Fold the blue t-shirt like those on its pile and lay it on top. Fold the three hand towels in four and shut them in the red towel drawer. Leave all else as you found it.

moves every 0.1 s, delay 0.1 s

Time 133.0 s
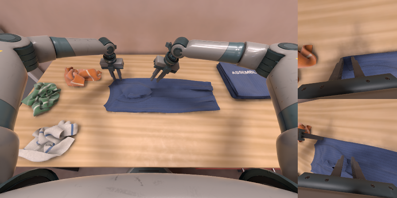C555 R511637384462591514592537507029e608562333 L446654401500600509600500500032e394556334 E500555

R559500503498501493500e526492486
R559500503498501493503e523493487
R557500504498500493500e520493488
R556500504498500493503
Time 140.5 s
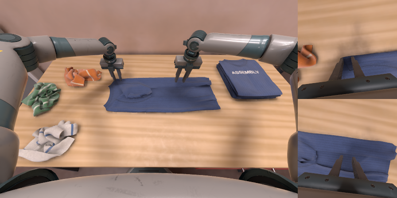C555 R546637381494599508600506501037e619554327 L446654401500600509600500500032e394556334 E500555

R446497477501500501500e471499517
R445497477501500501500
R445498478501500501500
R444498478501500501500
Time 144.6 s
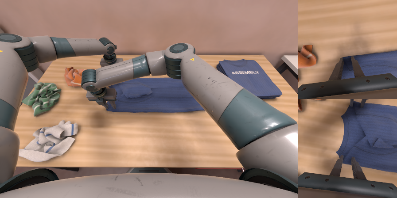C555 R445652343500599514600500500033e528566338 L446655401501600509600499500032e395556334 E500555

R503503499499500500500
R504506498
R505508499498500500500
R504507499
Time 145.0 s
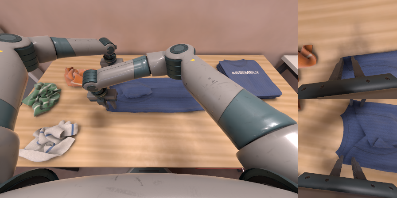C555 R446653343500599513600500500033e528567338 L446655401501600509600499500032e395556334 E500555

R503506499
hold
R502502499
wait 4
R502502499500500500494 L500502499500500501495
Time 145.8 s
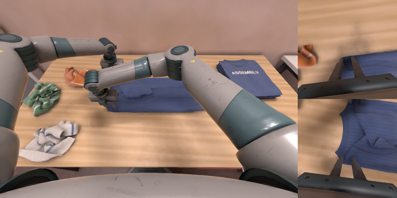C555 R446655343500599512600500500033e529568338 L446655401501600509600499500032e395556334 E500555

R503502499
R503501499500500501495 L501502498500500501495
R504501499 L502502498
R503502499500500500496 L502502498500500501495
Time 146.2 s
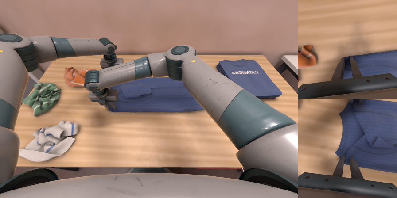C555 R447655343500599512600500500022e529568338 L446655401500600509600500500022e395556334 E500555

R504502499 L503503498
R504502499500500500495 L503503498500500500495
L503502498
R503502499500500500496 L503502498499500500496
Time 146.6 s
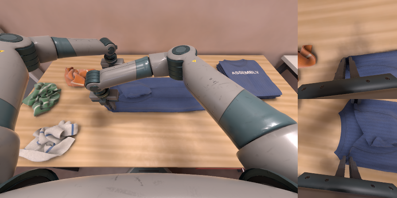C555 R447655343500599512600500500013e530568338 L447655401500600509600500500013e396556334 E500555

R504501499 L504503498
R504502499500500500497 L504503499499500501497
R504502499
R504502499 L504502498
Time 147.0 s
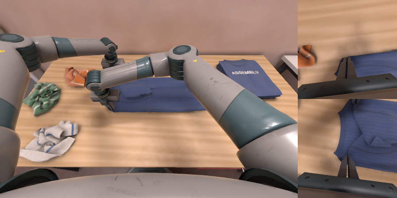C555 R448654343500599512600500500005e531568339 L448655401500600509600500501004e396556335 E500555

R504502500 L504502498500500500500
R504502500 L504503498500500500495
hold
hold
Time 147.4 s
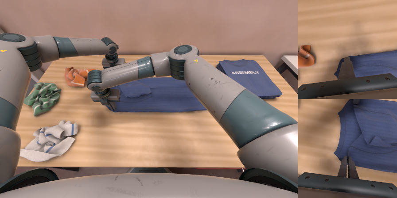C555 R449655343500599512600500500005e532568339 L449655401500600509600500501000e397556335 E500555

L501502498
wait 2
L501497499
L501494498500500499540
L502492498499500499540
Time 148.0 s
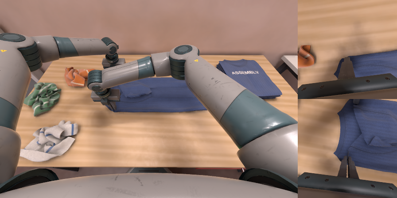C555 R449655343499599512600500500005e532568339 L449654401500600508600500501000e397556335 E500555

L502491498499500498540
L503492499498500498511
L503495499498500498500
L503499499
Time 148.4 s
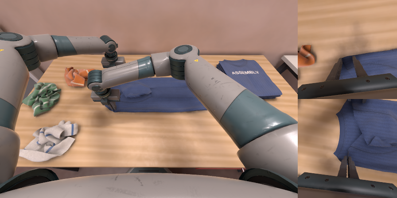C555 R449654343500599512600500500005e532568339 L449652401502600507600498501042e396555334 E500555

L503502499
L502504499499500500500
L502506499
hold
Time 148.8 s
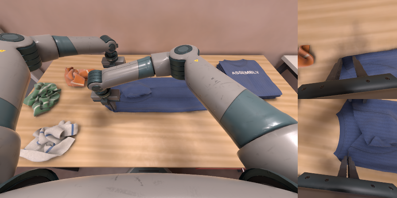C555 R449654343500599512600500500005e532568339 L450653401503600506600497501042e397556335 E500555

L501503499
hold
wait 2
L501501499
L501503499
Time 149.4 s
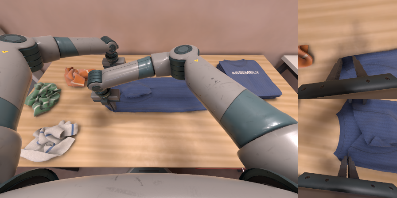C555 R449654343500599512600500500005e532568339 L450654401503600505600497501042e398557335 E500555

L501505499
L501505500
hold
L501503499
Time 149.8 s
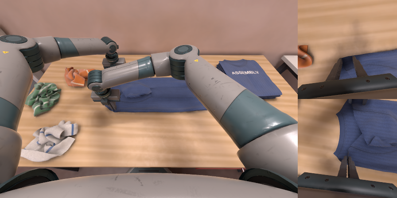C555 R449655343500599512600500500005e532568339 L450655401503600505600497501042e398558335 E500555

R502502499 L501502499500500500493
hold
L501503499
hold
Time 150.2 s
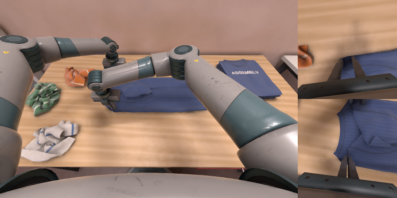C555 R449655343500599512600500500005e532568339 L450655401503600505600497501036e398558335 E500555

L501502499500500500495
hold
L502502499
hold
L502503499500500500494
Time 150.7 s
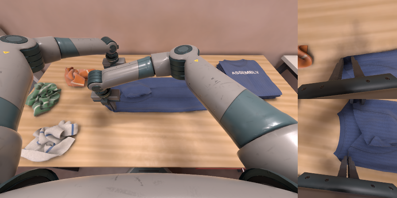C555 R449655343500599512600500500005e532568339 L450655401503600505600497501031e398558335 E500555

hold
L502502499
hold
L502502499500500500494
hold
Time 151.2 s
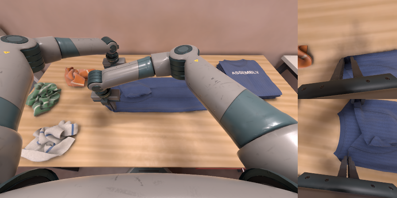C555 R449655343500599512600500500005e532568339 L450655401503600505600497501020e398558335 E500555

L502503498
hold
L502502499500500500495
L502502499
L502503499
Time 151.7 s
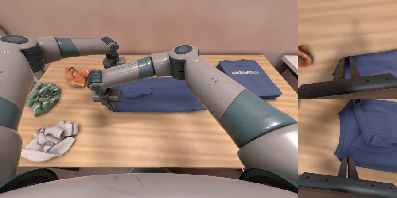C555 R449655343500599512600500500005e532568339 L451655401503600505600497501016e398558335 E500555

hold
L502503499500501500494
hold
L502502498
hold
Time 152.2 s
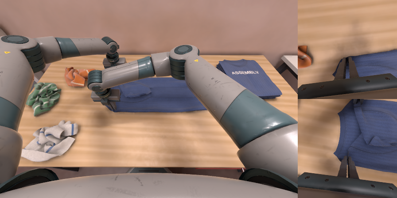C555 R449655343500599512600500500005e532568339 L451655401503600505600497500011e399558335 E500555

L502503498500500500496
L502503499500500500504
hold
hold
L502502499500500500490
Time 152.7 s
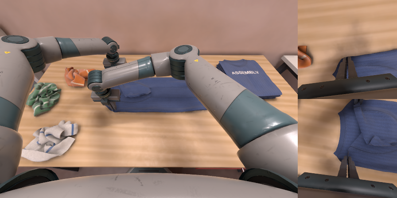C555 R449655343500599512600500500005e532568339 L451655401503600505600497500007e399558335 E500555

L503503499
hold
hold
hold
hold
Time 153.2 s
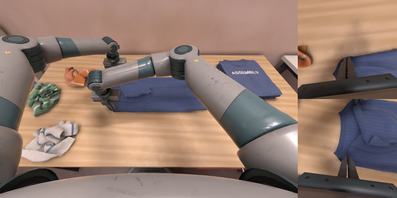C555 R449655343500599512600500500005e532568339 L451655401503600505600497501003e399558336 E500555

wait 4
R504498499 L504499498501500500500
R507494499 L506494499
R511488498 L509489499501500501500
R513482498 L511482500502500501500
R516477497500499500500 L515477500502500502500
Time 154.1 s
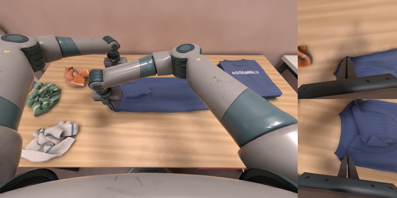C555 R451653343500599512600500500005e534567339 L453653401502600506600498501003e399557335 E500555

R519474497 L517473499503500502500
R521472497 L519472500502500502500
R522471498500500501500 L520471500502500502500
R523472498500500502500 L522472500502500503500e517483507
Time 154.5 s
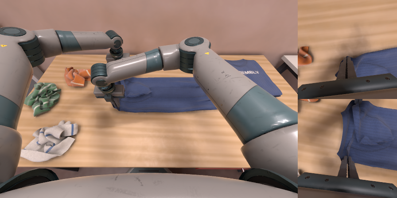C555 R457644342499599512600500501005e539563341 L458645401500600509600500501003e401553336 E500555

R525472498500500503500e530483506 L523471500503500503500e519482507
R526472498500499503500e532482506 L524472500503499504500e521482508
R527472498500499503500 L524472500502499504500e523483507
R526473498500499503500 L525473499502499504500
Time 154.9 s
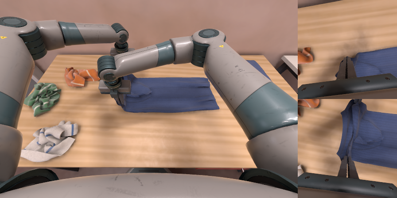C555 R464636342496599513600504501005e548557343 L465637401497599511600503501003e405547338 E500555

R527473498500500503500 L525473500502500503500
R527473498500500503500 L526474499502500503500
R528474498500500503500 L526474499502500503500
R528474499500499504500 L527474499502499504500
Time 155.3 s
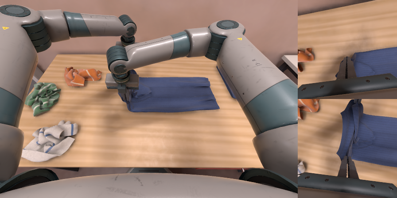C555 R472627342493599513600507502005e559551344 L473628401493599513600507502003e412541340 E500555

R528475499 L527475499503499504500
R528475499500499503500 L527475499503499504500
R528475498500500503500 L527476499503500504500
R529476499501500503500 L527476499502500504500
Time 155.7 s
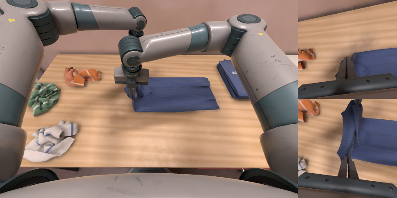C555 R481619342489598513599511503005e571547344 L481620401489598516599511503003e420536341 E500555

R529476499501500504500e539487493 L528477499502500503500e532488503
R529476499500499504500 L528477499503499503500e534487503
R529476499500499504500 L528478499503499504500
R528477499499499503500 L528478499503499504500
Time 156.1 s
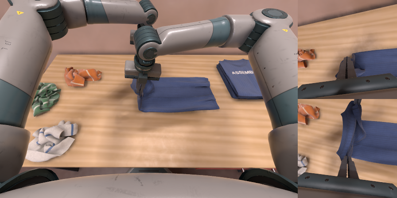C555 R490612342484598514599515503005e583543342 L490613402485597518599515503003e429532342 E500555

R528477499499500503500 L528478499503499504500
R529478499499500503500 L528479499503499504500
R529477499500500504500 L528479499504499504500
R530478499500499504500 L529479499504499504500
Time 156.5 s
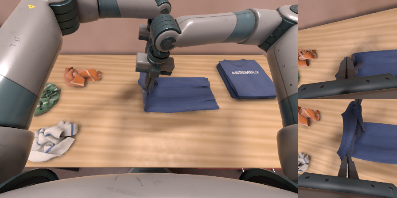C555 R499605342480597513598519504005e595540338 L499607402480596521598519505003e439528342 E500555

R530478499500499503500 L529479499504499504500
R529479499500499503500 L529480499503499504500
R528480499500500503500 L528482499503500503500e538495495
R526482499500500503500 L525484498503500503500e536494494
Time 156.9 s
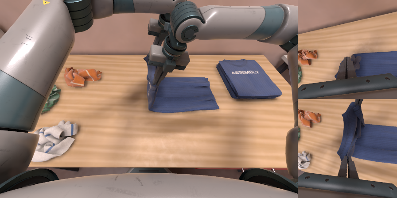C555 R509598342476596513597523505005e607538333 L508600402476594524597523507003e451526341 E500555

R523484499 L522485499503500503500
R518487499499499502500 L518488499
R513489499 L514490499502499502500
R508493499
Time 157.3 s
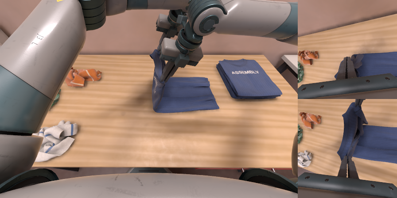C555 R516593342473595513596526505005e617537328 L515596402473593526596526508003e460523339 E500555

R503496499500500500500
hold
R499499498
hold
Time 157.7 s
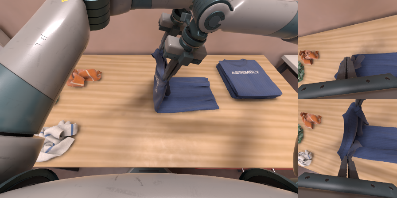C555 R518592342473595513596527505005e619537326 L517595402472592527596527509003e464523339 E500555

hold
hold
hold
R497499498
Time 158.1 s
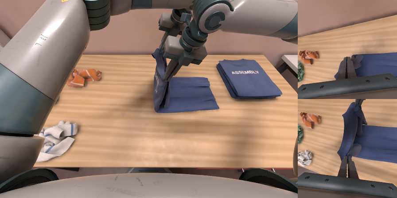C555 R518592342473595513596527505005e620537326 L517595402472592527596527509003e464523339 E500555

L498499499
hold
hold
hold
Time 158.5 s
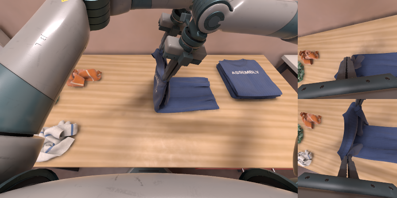C555 R518592342473595513596527505005e619537326 L517595402472592527596527509003e464523339 E500555

R499499499500500501500
hold
hold
hold
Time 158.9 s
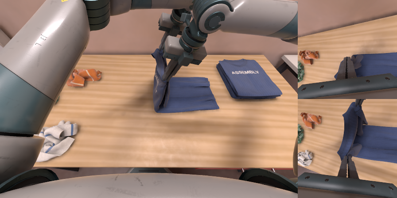C555 R518592342472595513596527505005e620537326 L517595402472592527596527509003e464523339 E500555

hold
hold
hold
hold
